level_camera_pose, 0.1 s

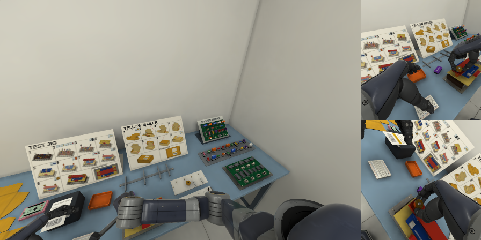R -231 614 224, 1 100 -1, -71 1 70, 19, tips 14 30 124, 24 65 125, 6 63 125, -10 43 56, -22 42 51. L -415 568 161, 53 83 19, 6 19 -98, 96, tips 15 12 123, 21 -106 124, 4 -106 125, -13 -107 122, -28 -104 102. Base. Camera 715, 0 53 85, 100 0 0
R442654306501600499429501570019t500500500i500500500m500500500r500500500l500500500 L396642290553583519506519402096t500500500i500500500m500500500r500500500l500500500 B500500500

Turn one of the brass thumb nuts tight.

R442653306501600500469500595004t505513497i499493498m500495498
